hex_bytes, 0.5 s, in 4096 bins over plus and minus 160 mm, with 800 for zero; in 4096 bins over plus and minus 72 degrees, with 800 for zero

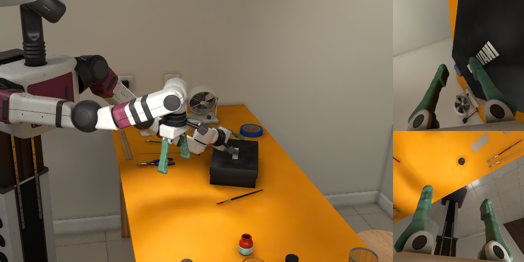R -42 659 1278, 0 100 0, -53 0 -85, 100. L 197 879 1877, 68 47 57, -36 88 -30, 46. Camera 1761, 1 40 92, 100 -3 0

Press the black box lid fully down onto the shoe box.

8008018008008008000008048548257F47FD8078B6
